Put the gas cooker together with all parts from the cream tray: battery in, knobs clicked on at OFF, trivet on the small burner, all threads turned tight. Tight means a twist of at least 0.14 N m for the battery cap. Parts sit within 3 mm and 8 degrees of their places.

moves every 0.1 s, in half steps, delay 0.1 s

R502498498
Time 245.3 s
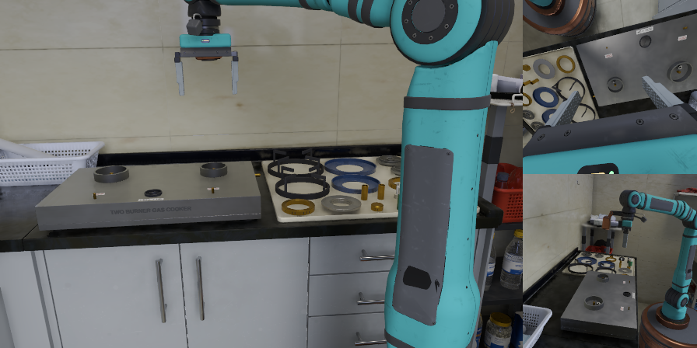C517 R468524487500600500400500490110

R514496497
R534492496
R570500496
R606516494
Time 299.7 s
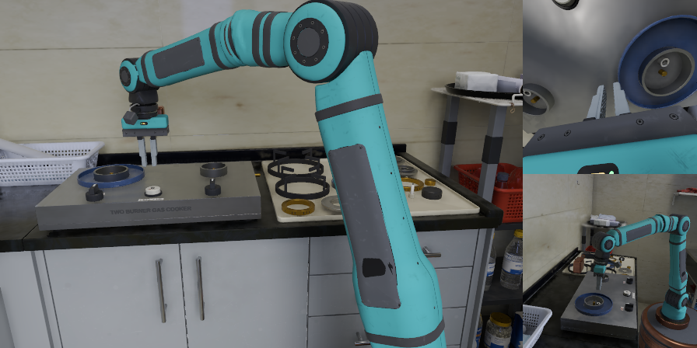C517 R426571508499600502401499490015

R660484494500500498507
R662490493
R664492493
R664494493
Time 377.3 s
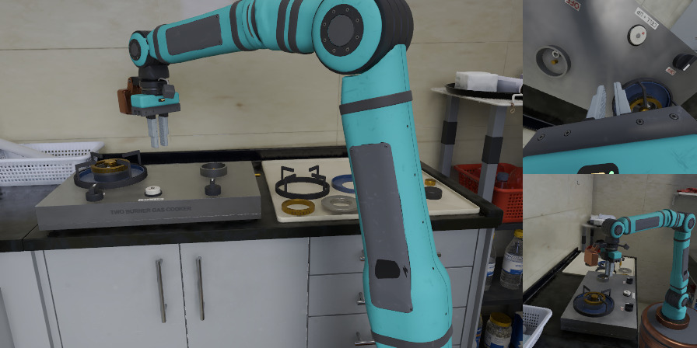C517 R440557501500600500433500426020

R656504540502506500500
R656508540502508498500
R656512540500508498500
R656514540500508498500
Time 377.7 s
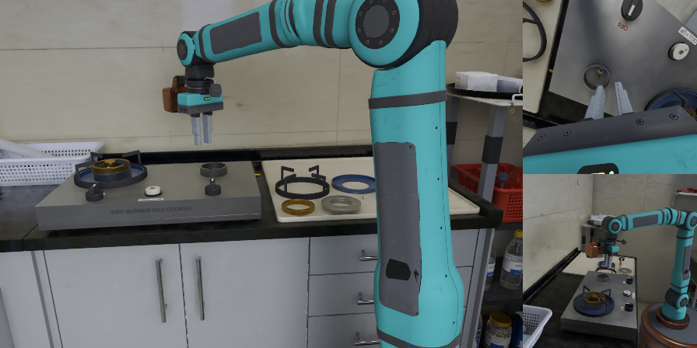C517 R467558508500600500430500428020

R656518542500506500500
R656520542502506500500
R654522542502506498500
R654522540502506498500
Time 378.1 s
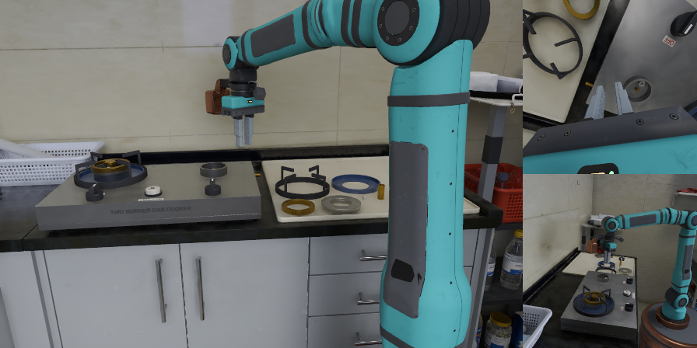C517 R493561515499600500427499431020

R654526540500506498500
R654528540500508498500
R654530542502508498500
R654530542502508498500
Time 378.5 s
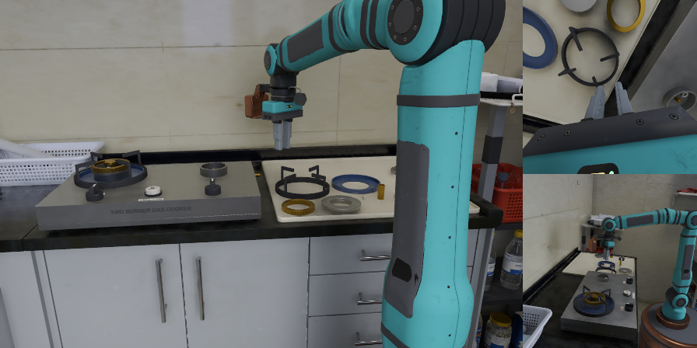C517 R516566521499600500425499434020

R654532540502506498500
R652534540500506498500
R652536540502506498500
R652540542502506498500
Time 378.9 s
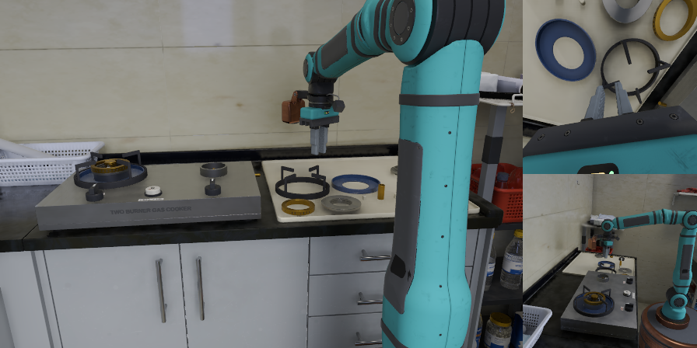C517 R545572529499600500422500437020

R650544540502506498500
R646548540500506498500
R630548535500506498500
R610548530
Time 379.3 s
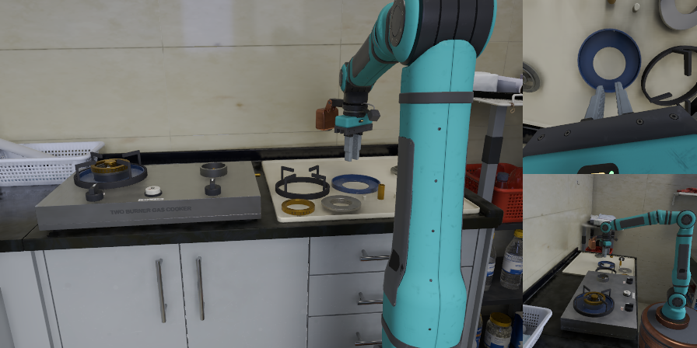C517 R569580536499600500420500440020

R579542522500504498500
R551534513
R524522507
hold
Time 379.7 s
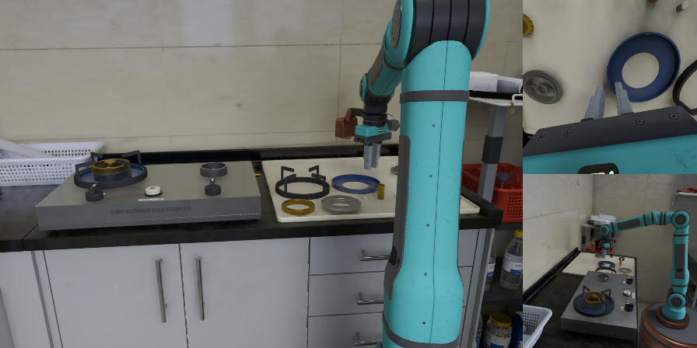C517 R580587539500600500419500442020

hold
hold
R500498498
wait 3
R498498498
R496498498
hold
